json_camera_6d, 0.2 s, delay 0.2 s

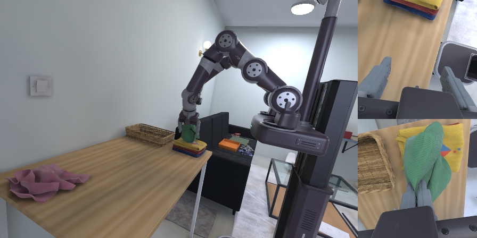R 88 -43 1230, -23 95 22, 89 29 -35, 7. L 54 69 950, 1 80 60, 94 19 -28, 85. Base. Camera 463, 14 -97 -19
{"right": {"position": [0.088, -0.043, 1.230], "rotation": [0.397, -0.119, 0.910, 0.890, 0.293, -0.349], "gripper": 0.007}, "left": {"position": [0.054, 0.069, 0.950], "rotation": [0.338, -0.565, 0.753, 0.941, 0.193, -0.278], "gripper": 0.085}, "base": [0.000, 0.000, 0.000]}

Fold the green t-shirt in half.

{"right": {"position": [0.087, -0.044, 1.223], "rotation": [0.398, -0.127, 0.908, 0.890, 0.294, -0.349], "gripper": 0.005}, "left": {"position": [0.054, 0.070, 0.944], "rotation": [0.337, -0.571, 0.749, 0.941, 0.191, -0.278], "gripper": 0.085}, "base": [0.006, 0.005, -0.008]}
